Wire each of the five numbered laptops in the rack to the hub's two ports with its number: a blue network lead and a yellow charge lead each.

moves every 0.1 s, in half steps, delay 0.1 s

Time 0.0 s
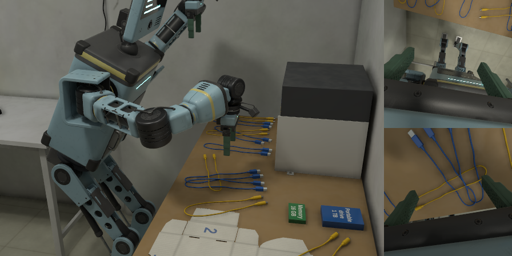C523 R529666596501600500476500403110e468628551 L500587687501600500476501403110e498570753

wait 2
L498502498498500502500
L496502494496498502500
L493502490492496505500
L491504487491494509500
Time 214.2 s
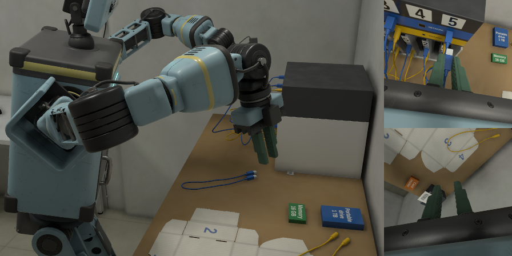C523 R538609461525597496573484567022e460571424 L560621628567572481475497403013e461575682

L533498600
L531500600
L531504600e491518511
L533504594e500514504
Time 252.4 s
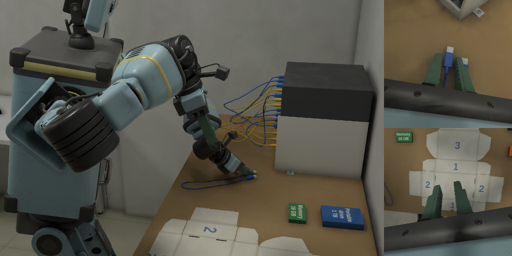C523 R509607484540592501504499400022e451575418 L547695601572564529539498408022e491615645

L500500500500500500478
hold
hold
hold
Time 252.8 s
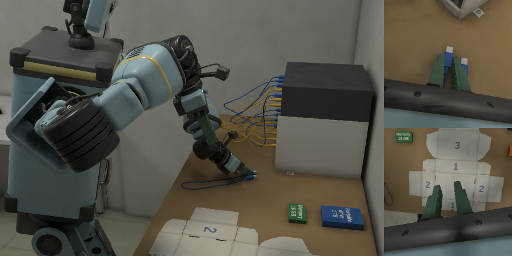C523 R509607484540592501504499400022e451575418 L547695601572564529539498408013e491615645

L500496500
L498476502500506500500
L498450504500512500500
L503426508500518500500e491440543
L507418512500524500500e484430551
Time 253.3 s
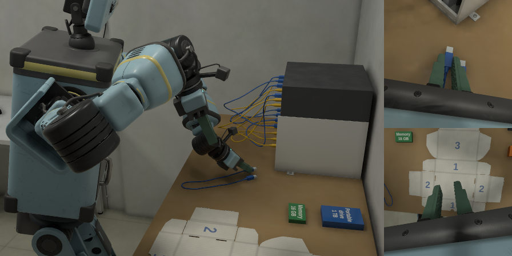C523 R509607484540592501504499400022e451575418 L547687602573563524533498406013e490607651

L516428521500530500500e474436558
L524448528500532502500e463462569
L530462532500534502500e457484571
L532468534500534500500e458484563
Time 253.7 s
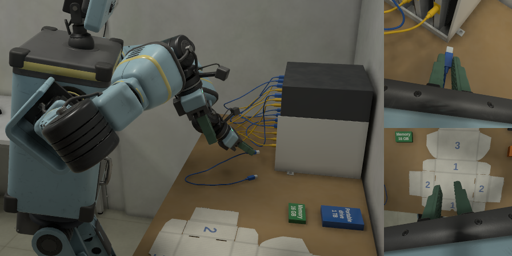C523 R509607484540592501504499400022e451576418 L551673606577564507511498401013e483598665

L533468536500534498500e458480555
L535470536500534500500e457488549
L541470539500532500500
L547474543498528500500
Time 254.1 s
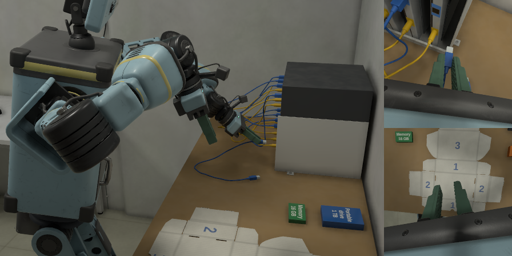C523 R509607484540592501504499400022e451575418 L559666615577563486483498401013e474595675

L547480539498518500500
L540488531e500494500
L523496516e502504500
Le502504500
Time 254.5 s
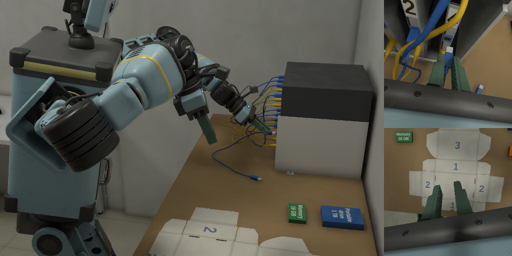C523 R509607484540592501504499400022e451576418 L567663621575563479475497403013e473592676

L500498500502500500500
L500498500
hold
hold
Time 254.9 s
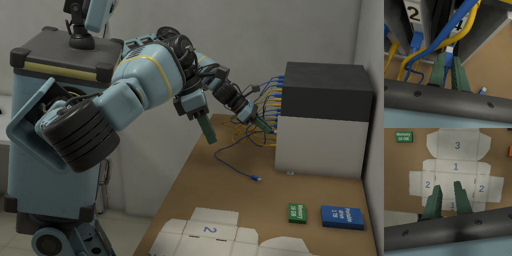C523 R509607484540592501504499400022e451576418 L567663622575563480475498403013e474592676

L508500497
L514498495
L518498495
L520498495
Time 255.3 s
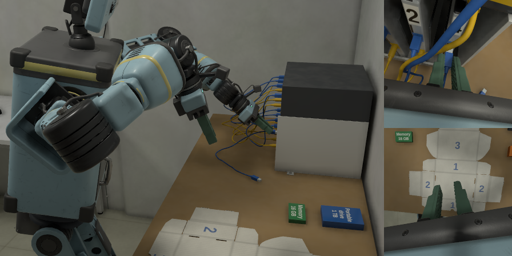C523 R509607484540592501504499400022e451576418 L569663621575563480475498403013e475592674

L524500494
L528502492
L526502494
L524502494500502498500
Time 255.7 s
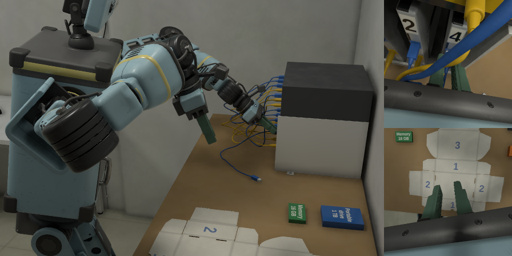C523 R508607484540592501505499400022e451576418 L572662620575563479475498403013e477592671

L522502494
L520502495
L512502497
L504500500
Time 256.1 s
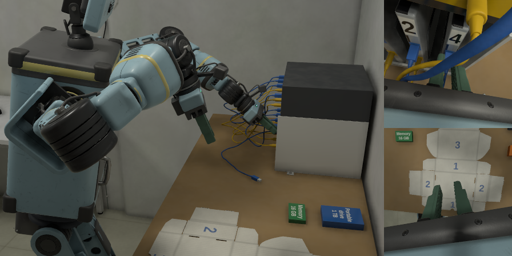C523 R508607484540592501504499400022e451576418 L573662620575563479475498403013e477592671

hold
L504500498
hold
hold
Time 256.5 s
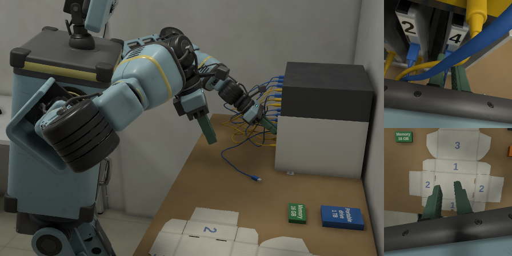C523 R509607484540592501504499400022e451576418 L573662620575563479475498403013e477592672

L504500498500500500510
L504500498500500500509
hold
hold
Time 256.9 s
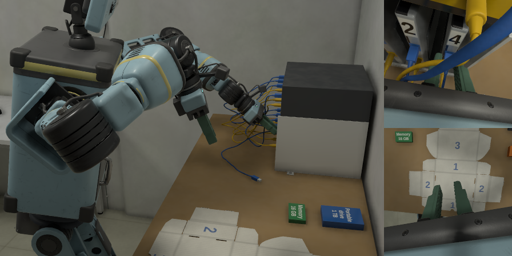C523 R509607484540592501504499400022e451576418 L573662620575562479475498403022e477592672

L498498500
L480486505
L463472509
L454470501500500504500
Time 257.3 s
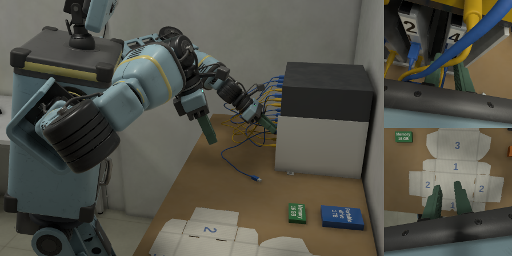C523 R509607484540592501504499400022e451576418 L569659621575562479475498403022e474590675

L455478485500500506500e479492520
L461492461503500510500
L466510440503502512500
L469532430503514510500
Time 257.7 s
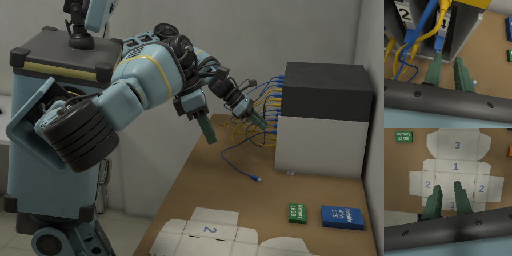C523 R509607484540592501504499400022e451576418 L560657614571567479474498403022e473589676

L465558434503528508500
L466572444502536504500
L471576454500538502500e517530485
L473578458500538500500e517530481
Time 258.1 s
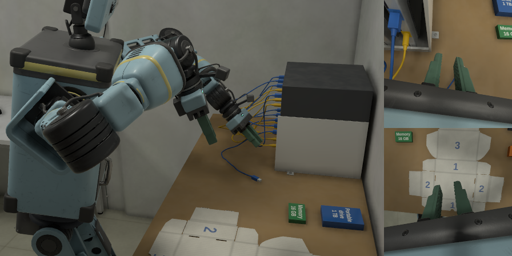C523 R509607484540592501504499400022e451576418 L553671601562570465453498412022e477594672

L473574460500538500500e517532481
L476562466500532500500e515528481
L480550475500524500500
L491524487500514500500
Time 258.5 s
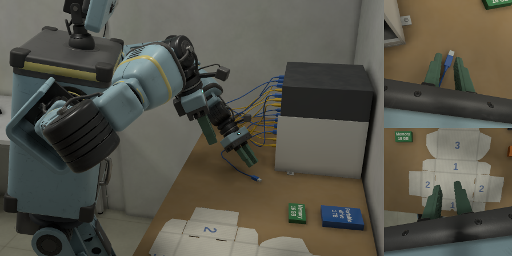C523 R509607484540592501504499400022e451575418 L548685594552570451433498426022e480600668

hold
hold
hold
L508514495500508500500
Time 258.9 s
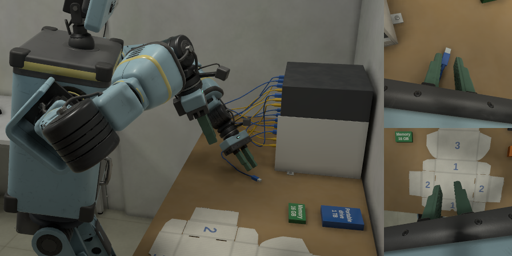C523 R509607484540592501504499400022e451575418 L548686593552570450432498427022e481600667

L513528491500516500500
L513536489500516500500
L509538491500512500500
L504526496
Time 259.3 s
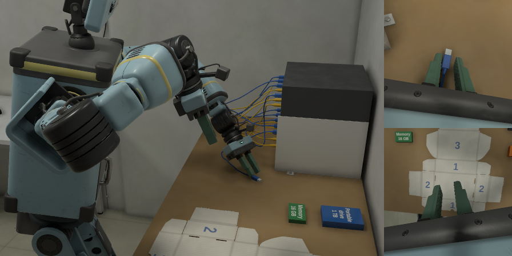C523 R509607484540592501504499400022e451575418 L551694591546570445424498435022e485602661

hold
L500500502
hold
hold
hold
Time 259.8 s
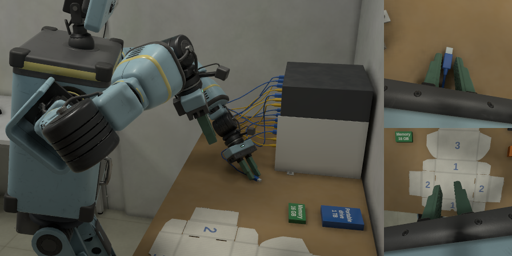C523 R509607484540592501504499400022e451575418 L551694592546570445424498435022e485603661

L500500500500500500478
hold
hold
hold
L498484500500494500500
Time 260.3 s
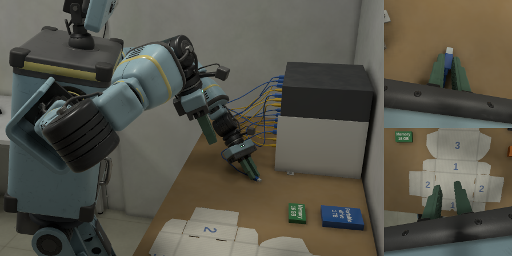C523 R509607484540592501504499400022e451575418 L551694592546570445424498435013e485603661

L498454504500484500500
L499424508500476500500
L499404516500474500500
L501394520500474500500
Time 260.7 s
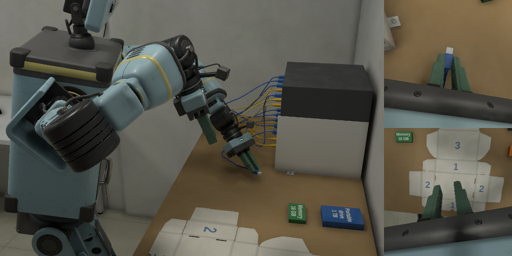C523 R509607484540592501504499400022e451575418 L550682593552570451433498426013e481596667

L506390524500474500500e472442528
L508392524500474502500e470456530
L506394526500476502500
L506394526500476502500
